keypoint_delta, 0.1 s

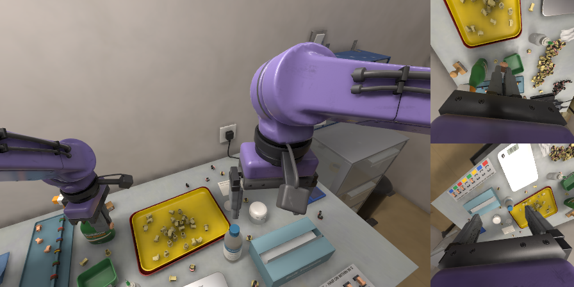R 85 294 211, 0 100 0, -100 0 -7, 94. L -283 470 286, -1 100 0, 8 0 -100, 9. Base. Camera 669, 0 60 80, 100 0 0

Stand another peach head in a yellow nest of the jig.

R499500500 L516500507501500505502500496 B500500500
